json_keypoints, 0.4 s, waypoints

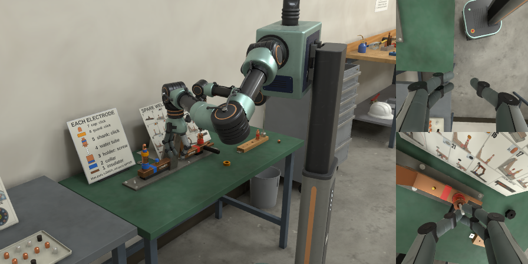R 567 -304 154, 5 -14 -99, 25 -96 15, 0, tips 0 -7 145, 12 8 147, -12 3 146. L 344 364 314, -1 -2 -100, -97 25 1, 29, tips 0 24 145, 12 -22 146, -12 -22 146. Base. Camera -340 1586 940, 41 -84 -36, -90 -44 -1
{"right": {"points": [560.7, -287.0, 272.3, 564.8, -294.2, 152.1, 569.8, -313.3, 155.1], "thumb": [0.0, -7.3, 145.0], "index": [11.5, 7.9, 146.7], "middle": [-11.5, 3.2, 145.6]}, "left": {"points": [345.2, 366.0, 434.4, 319.9, 369.7, 314.6, 367.5, 357.4, 314.2], "thumb": [0.0, 23.9, 145.1], "index": [11.5, -22.3, 146.5], "middle": [-11.5, -22.3, 146.3]}, "base": [0.0, 0.0, 0.000]}

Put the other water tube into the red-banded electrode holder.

{"right": {"points": [559.9, -286.6, 262.6, 564.6, -294.4, 142.6, 569.7, -313.7, 145.7], "thumb": [0.0, -3.3, 143.4], "index": [11.5, 3.1, 144.9], "middle": [-11.5, 1.9, 145.0]}, "left": {"points": [344.6, 366.0, 434.7, 318.8, 369.8, 314.9, 367.2, 357.2, 314.5], "thumb": [0.0, 24.2, 145.3], "index": [11.5, -22.8, 146.3], "middle": [-11.5, -22.4, 146.2]}, "base": [-0.4, -0.4, 0.001]}
